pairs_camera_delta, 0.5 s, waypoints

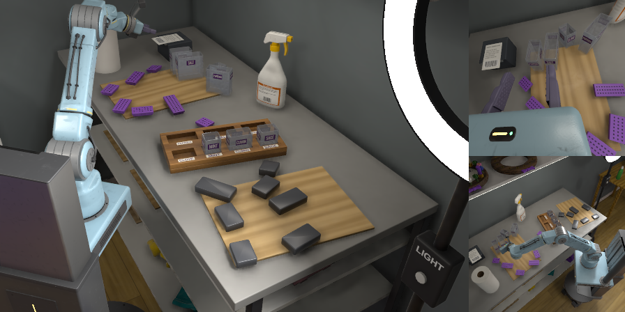R -318 -483 1824, 76 9 65, 53 48 -69, 56. Base. Camera 936, 3 -81 -59

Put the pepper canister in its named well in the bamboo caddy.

position x=+49 y=-3 z=+86 rotation rx=+4.3 ry=+10.4 rz=+1.2 | base forward=+0 left=+0 turn_left=+0.0
